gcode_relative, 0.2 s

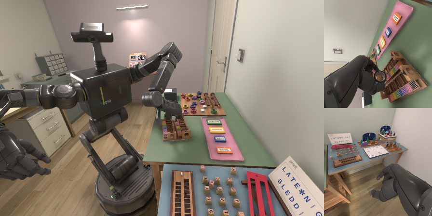R 380 -415 224, 12 45 -88, 97 -26 0, 21, tips 15 21 125, 15 71 125, 6 43 75, -10 40 66, -21 39 60. L 431 141 121, -39 40 -83, -70 -71 -2, 24, tips 15 -19 125, 15 -71 125, 6 -45 63, -10 -43 56, -22 -42 51. Base. Camera 847 -412 547, -59 66 -46, 76 64 -6

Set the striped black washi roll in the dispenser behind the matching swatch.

T1 G91 G1 X0.0 Y0.0 Z0.0 A0.0 B0.0 C0.0 S20.7
T2 G91 G1 X2.8 Y-24.1 Z-13.8 A1.1 B1.9 C-0.8 S9.2
T2 M100 (thumb) -1.3 0.1 -0.9
